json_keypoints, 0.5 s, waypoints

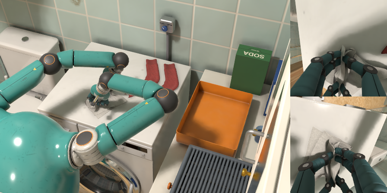R 446 -42 893, 15 46 -88, -8 89 45, 0, tips 0 -20 143, 12 -3 143, -12 -4 144. L 551 -47 898, 7 45 -89, 2 -89 -45, 0, tips 0 17 143, 12 -1 145, -12 3 145. Base. Camera -564 -744 2181, 63 28 -72, 37 -93 -3
{"right": {"points": [427.9, -97.2, 997.9, 446.8, -51.3, 888.2, 445.3, -33.5, 897.2], "thumb": [0.0, -20.4, 143.3], "index": [11.5, -3.3, 143.3], "middle": [-11.5, -4.3, 144.0]}, "left": {"points": [543.4, -101.1, 1004.6, 551.7, -55.8, 893.4, 551.2, -37.9, 902.4], "thumb": [0.0, 16.9, 142.8], "index": [11.5, -0.9, 145.2], "middle": [-11.5, 2.7, 145.2]}, "base": [0.0, 0.0, 0.000]}

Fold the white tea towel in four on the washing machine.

{"right": {"points": [427.2, -103.6, 992.2, 446.2, -56.3, 883.1, 444.7, -38.6, 892.4], "thumb": [0.0, 4.6, 131.2], "index": [11.5, -19.0, 133.0], "middle": [-11.5, -22.8, 132.4]}, "left": {"points": [542.8, -107.8, 999.2, 551.4, -61.0, 888.6, 550.9, -43.3, 897.8], "thumb": [0.0, -7.4, 130.2], "index": [11.5, 18.8, 133.2], "middle": [-11.5, 23.5, 131.8]}, "base": [-0.1, 0.1, 0.000]}
